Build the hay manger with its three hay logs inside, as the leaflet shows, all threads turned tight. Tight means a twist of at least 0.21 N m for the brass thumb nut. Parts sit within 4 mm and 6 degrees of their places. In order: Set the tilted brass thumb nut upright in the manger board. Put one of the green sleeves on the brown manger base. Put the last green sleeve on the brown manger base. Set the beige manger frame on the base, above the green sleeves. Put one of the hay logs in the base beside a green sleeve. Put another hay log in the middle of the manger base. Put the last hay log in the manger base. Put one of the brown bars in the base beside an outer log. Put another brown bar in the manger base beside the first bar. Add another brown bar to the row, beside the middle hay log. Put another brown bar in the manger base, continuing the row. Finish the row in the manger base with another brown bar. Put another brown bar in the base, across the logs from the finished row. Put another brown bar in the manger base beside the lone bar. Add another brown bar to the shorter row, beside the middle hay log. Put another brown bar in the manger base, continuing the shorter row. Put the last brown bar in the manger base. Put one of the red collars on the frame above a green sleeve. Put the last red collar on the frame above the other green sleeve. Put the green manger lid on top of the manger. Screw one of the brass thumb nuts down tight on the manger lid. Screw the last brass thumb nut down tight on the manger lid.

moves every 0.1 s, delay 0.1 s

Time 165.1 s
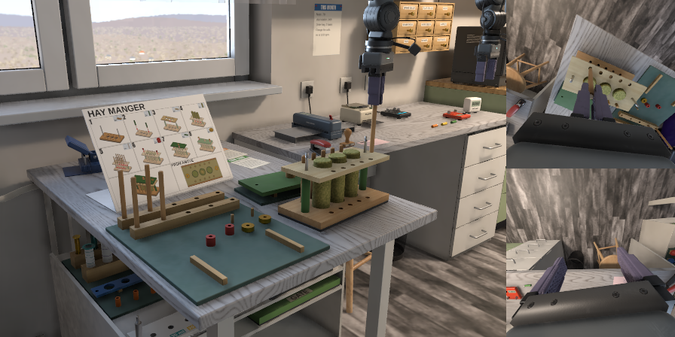C518 R720555699500600500429500429094e784471728 L581553557500600500441500419011e610455497

hold
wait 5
L500506500
L500512501
L500512501
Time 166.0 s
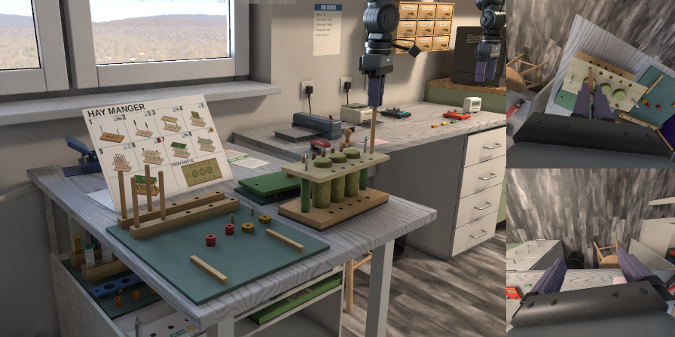C518 R720555698500600500429500429094e784471728 L581555557500600500441500419011e609455497

L500509500
L500507499
L500507500
L500513501
